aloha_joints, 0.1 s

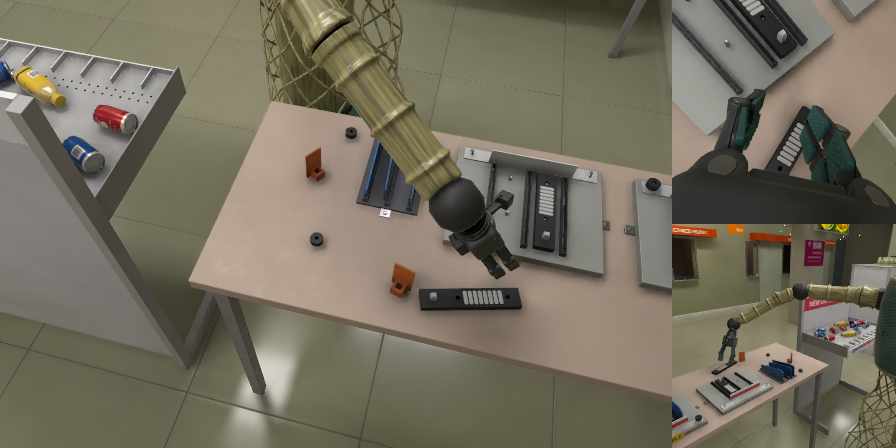R joints 93 29 46 50 -22 -50 94, 1008 -288 96, 18 49 -85, 97 -25 6, 58. Torso joints 808. Base. Camera 1289 -842 990, -47 31 -83, 54 84 1
[1.628, 0.510, 0.811, 0.870, -0.388, -0.872, 1.638, 0.51, 0.808, 0.000, 0.000, 0.000]

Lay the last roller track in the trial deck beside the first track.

[1.596, 0.570, 0.852, 0.846, -0.338, -0.814, 1.722, 0.51, 0.806, 0.000, 0.000, 0.000]
